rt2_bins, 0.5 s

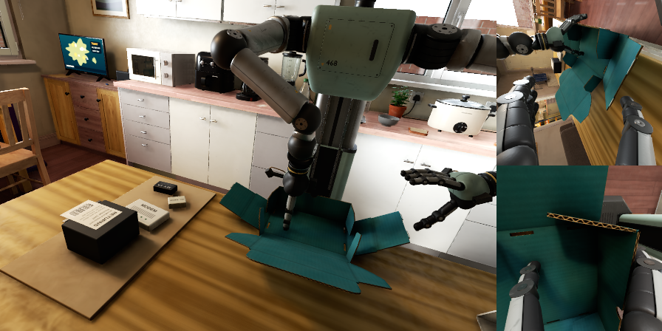R 393 -62 852, -18 0 -98, -98 -4 18, 126, tips 0 -72 147, 23 73 146, 0 74 146, -23 74 146. L 425 241 996, 25 -86 -45, -9 44 -89, 126, tips 0 76 145, 23 -74 147, 0 -74 147, -23 -74 146. Base. Camera 1094 13 1313, -86 -29 -43, -36 93 9

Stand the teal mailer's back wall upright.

0 170 130 128 128 128 128 0 128 125 127 128 128 128 128 128 128 128 128 128 215 120 118 146 112 147 0 128 128 128 128 128 128 128 128 128 128 128 128 128 128 128
